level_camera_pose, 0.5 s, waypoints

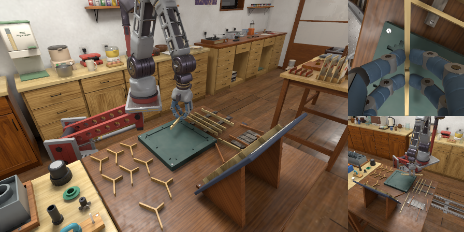R 25 457 793, -5 100 8, 89 8 -44, 0, tips 18 -6 146, 18 10 146, -18 9 146, -18 -7 146. Base. Camera 1335, -1 50 86, 100 2 0
R506614448495600508589508456000t500500500i500500500m500500500r500500500 B500500500

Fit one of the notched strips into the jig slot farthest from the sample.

R486621439493599511564513424000t500513494i500480490m500481491r500518491
